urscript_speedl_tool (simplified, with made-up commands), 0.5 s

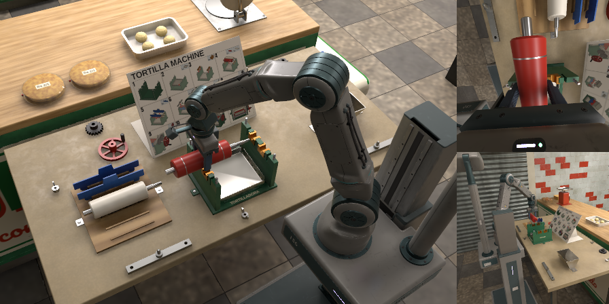R -33 1088 891, 0 100 -1, -49 1 87, 55. Base. Camera 2103, 3 76 65, 100 -4 0

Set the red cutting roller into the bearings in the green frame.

speedl(in_tool([-0.201, -0.002, 0.001, 0.00, 0.00, 0.00]), a=5)
rq_move(150)
set_base([0.000, 0.000, 0.000])
